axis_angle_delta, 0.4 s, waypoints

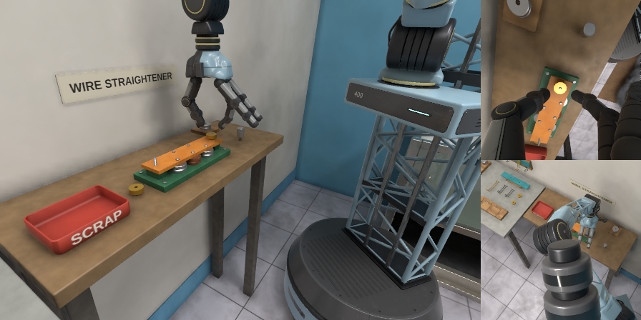R 635 -79 97, -3 2 -100, -83 56 4, 39, tips 0 -32 175, 30 122 159, 0 30 178, -30 125 157. Camera 785 585 307, -31 -85 -43, -95 32 4

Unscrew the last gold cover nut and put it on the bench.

position: 0.0 0.0 -0.5; rotation: -0.23 0.23 0.95 0.5; gripper: 3.9; thumb: 0.0 -0.1 0.0; index: 0.0 0.3 -0.3; middle: 0.0 0.0 -0.1; ring: 0.0 0.0 0.0
